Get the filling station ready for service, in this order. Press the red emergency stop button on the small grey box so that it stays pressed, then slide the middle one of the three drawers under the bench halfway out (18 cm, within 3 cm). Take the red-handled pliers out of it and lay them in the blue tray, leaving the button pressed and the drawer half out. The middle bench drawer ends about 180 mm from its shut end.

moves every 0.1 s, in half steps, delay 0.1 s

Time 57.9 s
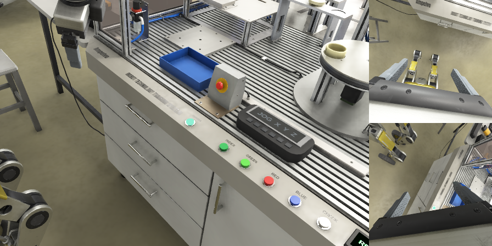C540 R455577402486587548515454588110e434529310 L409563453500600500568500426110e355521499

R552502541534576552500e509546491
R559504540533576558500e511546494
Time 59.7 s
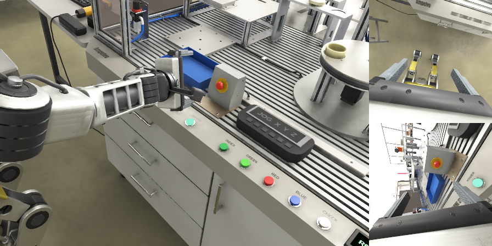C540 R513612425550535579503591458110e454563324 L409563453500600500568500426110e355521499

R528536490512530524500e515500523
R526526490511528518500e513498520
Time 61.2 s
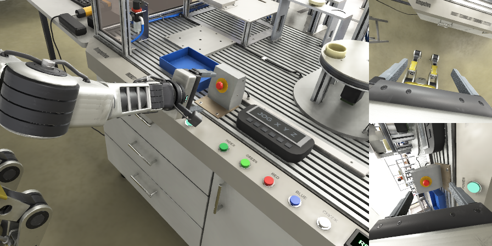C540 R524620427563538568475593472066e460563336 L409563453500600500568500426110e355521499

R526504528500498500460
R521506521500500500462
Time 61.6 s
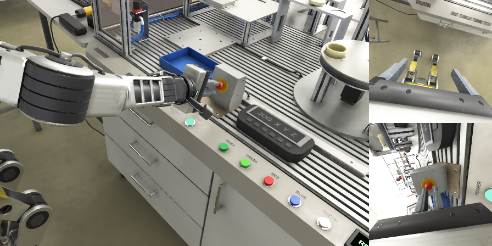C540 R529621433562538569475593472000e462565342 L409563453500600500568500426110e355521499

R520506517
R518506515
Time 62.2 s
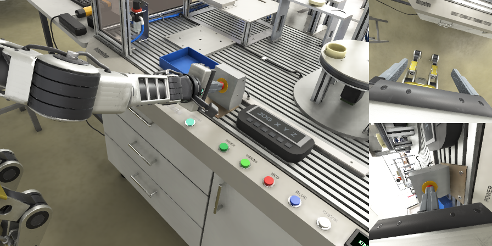C540 R531622435562538569475593472000e463567345 L409563453500600500568500426110e355521499

R435484451500496500500
R416488444502494500500e466478420
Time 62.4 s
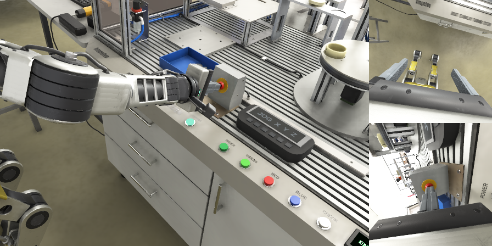C540 R528621433562538569475593472000e462565341 L410563453500600500568500426110e355521499

R404502455503490505500
R397514470505486507500
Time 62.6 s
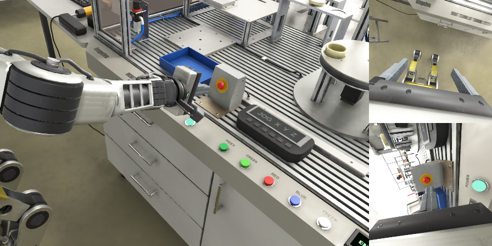C540 R520619426561537570475593472000e458563332 L409563453500600500568500426110e355521499

R394526481505482507500
R392534493507478507532
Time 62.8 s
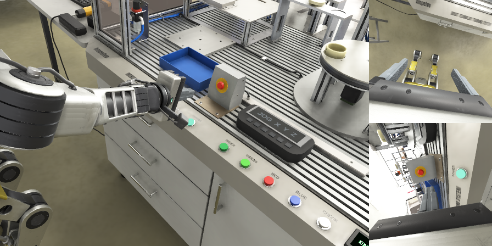C540 R509621423556538573474593472000e455562325 L409563453500600500568500426110e355521499

R393542510509474509500
R399546525508474511500
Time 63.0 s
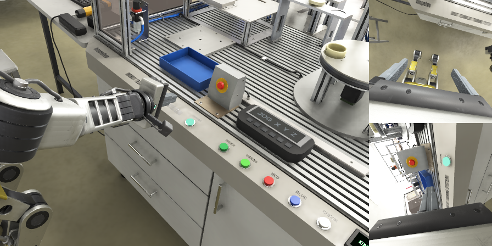C540 R497624421550537578474592472011e452563321 L409563453500600500568500426110e355521499

R407550540508472511500
R414552555508470511500e523534544
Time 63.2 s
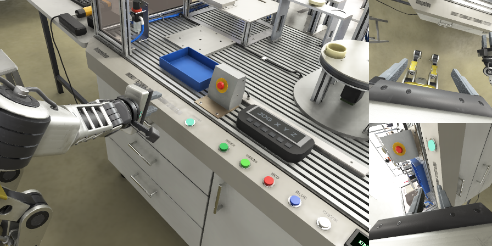C540 R484631424538537585473592472032e452567323 L409563453500600500568500426110e355521499

R423556565508470511500e529536557
R431552568508472511500
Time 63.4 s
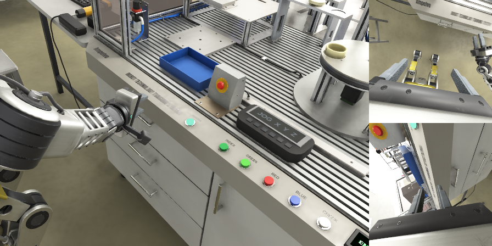C540 R475636431526535590472592472032e455571329 L409563453500600500568500426110e355521499

R442546558507476509500
R455536544505482507500
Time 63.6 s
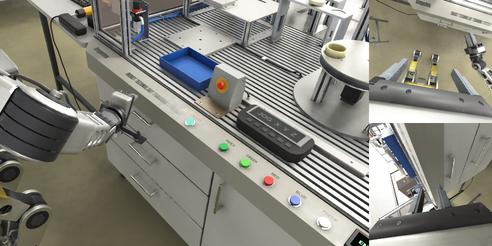C540 R469641436518534592471592472032e457573332 L409563453500600500568500426110e355521499

R474520524503490505500
hold
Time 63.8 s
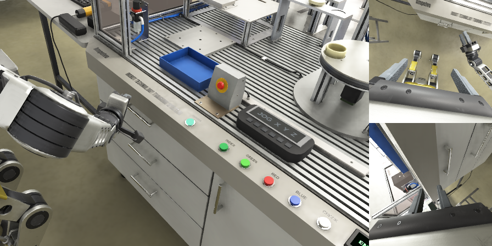C540 R464645441511532594471591472032e458577337 L409563453500600500568500426110e355521499

hold
hold
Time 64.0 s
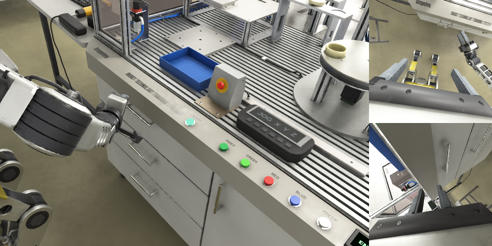C540 R463646442509532594470591472032e458578339 L409563453500600500568500426110e355521499

hold
hold
R500504500 L500504500
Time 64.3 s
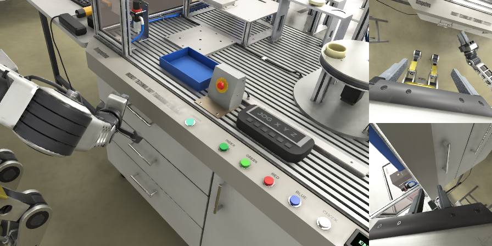C540 R463646442509532594470591472032e458578338 L409563453500600500568500426110e355521499

R500510500e502510500 L500512500e500514500
R500520500e502520500 L500520500e500522500
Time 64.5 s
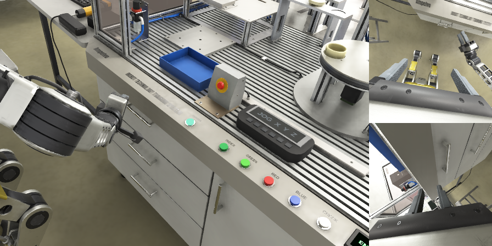C540 R463647442509532594470591472032e458578339 L409564453500600500568500426110e355522499

R500528500e500528498 L500526500e500528500
R500534500e500534500 L500532500e500534500
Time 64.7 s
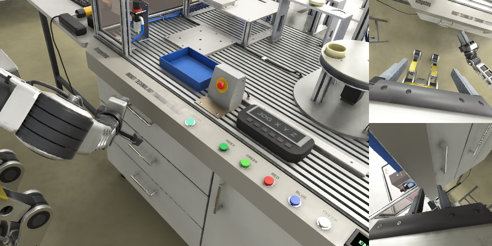C540 R463649442509532594470591472032e458580339 L409566453500600500568500426110e355524499

R500542500e500542500 L500542500e500542500
R500548500e500546502 L500548500e500546500
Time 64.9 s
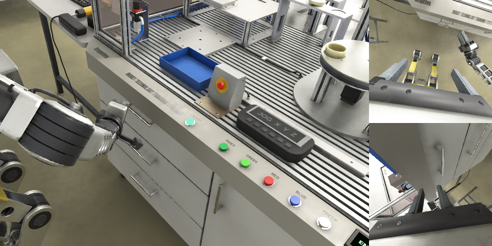C540 R463653442509532594470591472032e458583339 L409570453500600500568500426110e355527499

R500554500e499550504 L500554500e502548502
R500552500e499546504 L500552500e502546502
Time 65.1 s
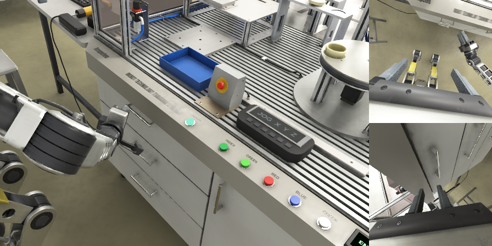C540 R463659442509532594470591472032e458588339 L409575453500600500568500426110e355532499

R500544500e500542502 L500544500e500542502
R500536500e500538498 L500538500e500540500
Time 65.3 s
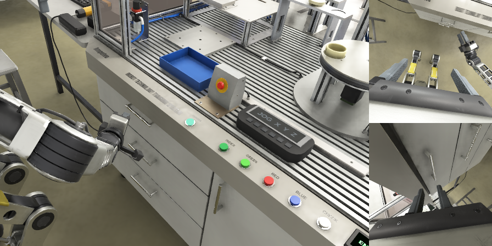C540 R463665442509532594470591472032e458596340 L409582453500600500568500426110e356540500

R500538500e500538498 L500538500e500540500
R502540498e500540500 L500540500e500540500
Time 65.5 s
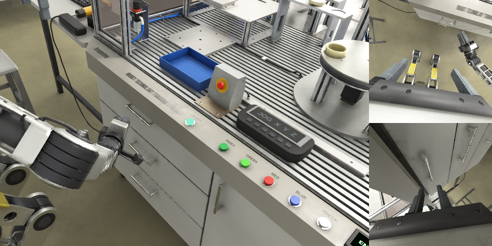C540 R463669442509532594470591472032e458600339 L409586453500600500568500426110e356544500

R500540498e500540500 L500540500e500540500
R500538500e500540498 L500538500e500540500
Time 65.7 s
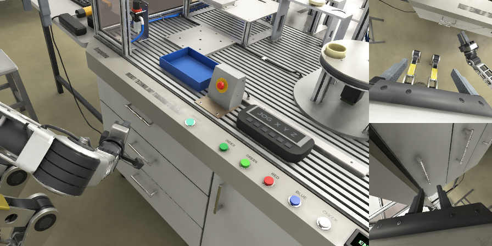C540 R463672442509532594470591472032e458602339 L409590453500600500568500426110e356546500

R500540500e500542500 L500540500e500540500
R500542500e500540500 L500542500e500540500
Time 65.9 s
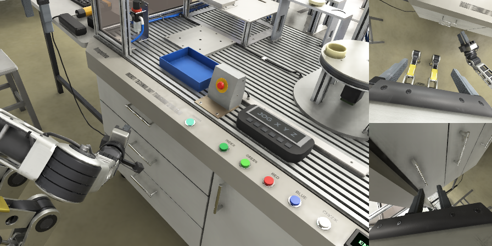C540 R463678442509532594470591472032e458609339 L409595453500600500568500426110e356553500

R500540500e500540500 L500540500e500540500
R500538500e500540500 L500538500e500540500
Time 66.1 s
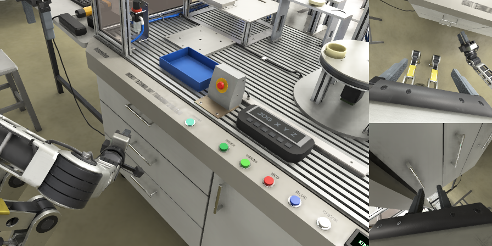C540 R463682442509532594470591472032e458613339 L409599453500600500568500426110e356557500

R500538500e500538500 L500538500e500540500
R500538500e500538500 L500538500e500538500
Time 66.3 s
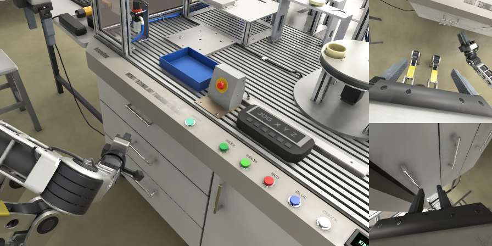C540 R463686442509532594470591472032e458617339 L409603453500600500568500426110e356561500

R500538500e500538500 L500538500e500538500
R500538500e500538500 L500538500e500538500
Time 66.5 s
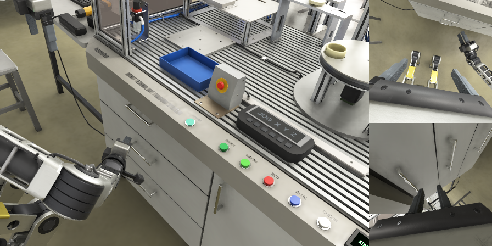C540 R463689442509532594470591472032e458619339 L409607453500600500568500426110e356563500

R500538500e500538500 L500538500e500538500
R500538500e500538500 L500538500e500538500
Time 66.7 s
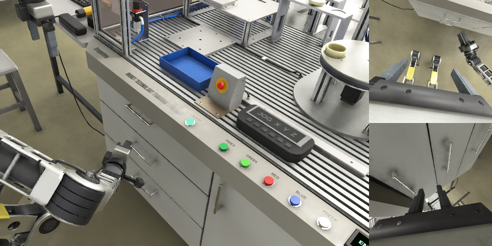C540 R463694442509532594470591472032e458624339 L409611453500600500568500426110e356568500

R500540500e500540500 L500540500e500540500
R500542500e500542500 L500542500e500542500
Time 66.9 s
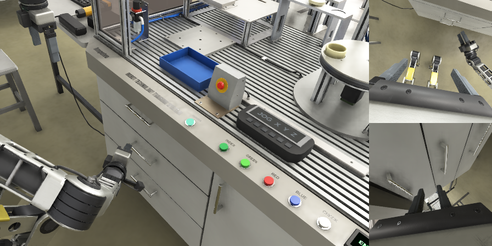C540 R463699442509532594470591472032e458630339 L409616453500600500568500426110e356574500

R500542500e500542500 L500542500e500542500
R500540500e500540500 L500540500e500540500
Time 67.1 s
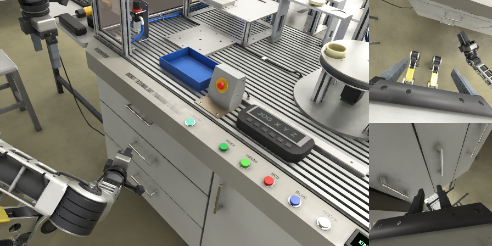C540 R463704442509532594470591472032e458635339 L409621453500600500568500426110e356578500

R500538500e500538500 L500538500e500538500
R500538500e500538500 L500538500e500538500
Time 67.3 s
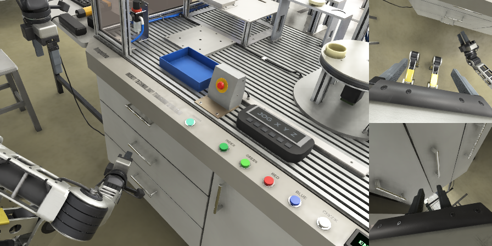C540 R463707442509532594470591472032e458637339 L409624453500600500568500426110e356581500

R500538500e500538500 L500538500e500538500
R500538500e500538500 L500538500e500538498
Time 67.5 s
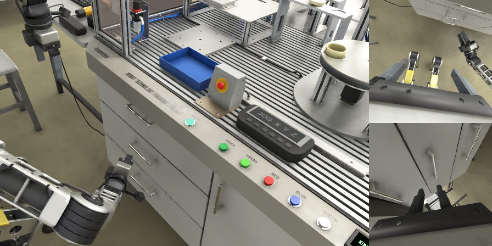C540 R463711442509532594470591472032e458641339 L409628453500600500568500426110e356585500

R500540500e500540500 L500538500e500540498
R500540500e500542498 L500540500e500542498
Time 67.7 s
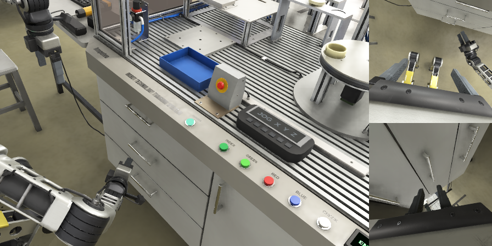C540 R463715442509532594470591472032e458645339 L409632453500600500568500426110e356589500

R500536500e499540496 L500536500e500540498
R500528500e499534494 L500530500e498536498
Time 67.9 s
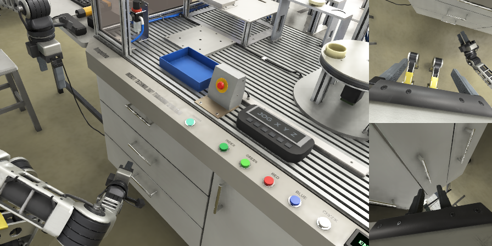C540 R463720442509532594470591472032e458652339 L409637453500600500568500426110e355596500

R500522500e501526496 L500522500e500526498
R500514500e500516500 L500514500e500514498
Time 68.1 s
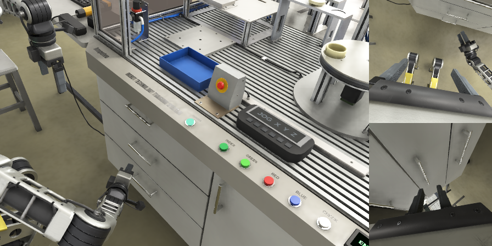C540 R463723442509532594470591472032e458655338 L409640453500600500568500426110e355599499

R500506500
hold
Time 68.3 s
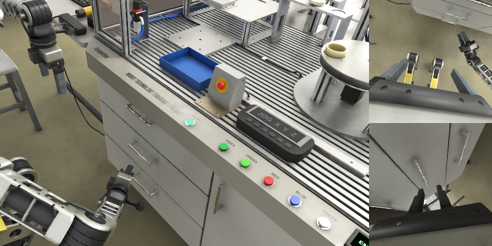C540 R463723442509532594470591472032e458655338 L409640453500600500568500426110e355599499

hold
R515506521
R532508543
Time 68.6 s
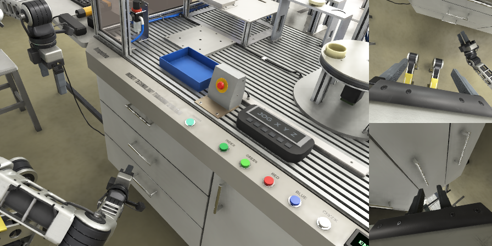C540 R463723442509532594470591472032e459656340 L409640453500600500568500426110e355599499

R545508560
R549508564
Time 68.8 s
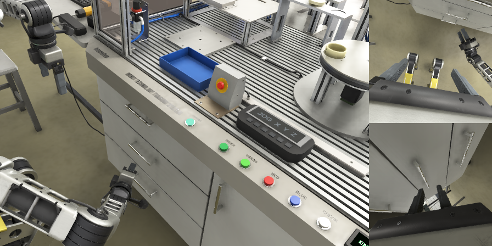C540 R467724448509532594470591472032e460657346 L409640453500600500568500426110e355599499

R539510559
R525510548
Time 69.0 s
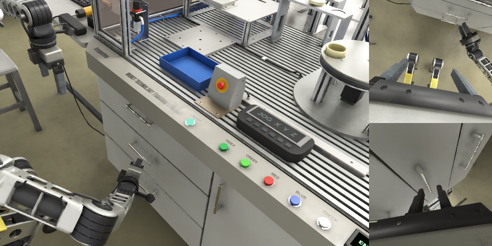C540 R472725455509532594470591472032e461658353 L409640453500600500568500426110e355599499

R514512539
R507512533
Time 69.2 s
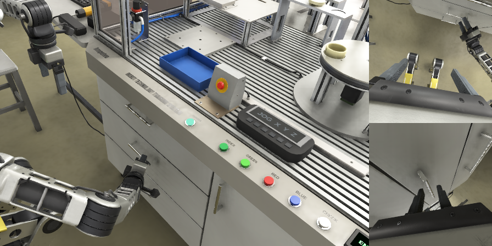C540 R474726460509532594470591472032e461660357 L409640453500600500568500426110e355599499

R503508519
hold
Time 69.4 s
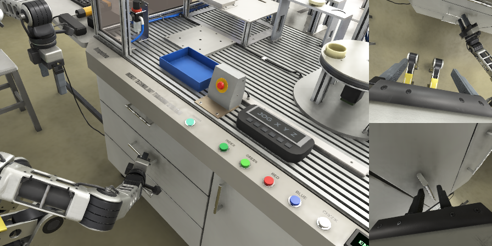C540 R475727463509532594470591472032e461660359 L409640453500600500568500426110e355599499

hold
R500500500500500500468
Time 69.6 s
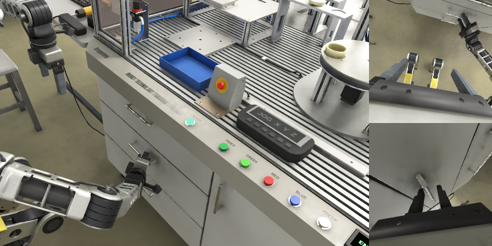C540 R475728464509532594470591472032e461661360 L409640453500600500568500426110e355599499

hold
hold
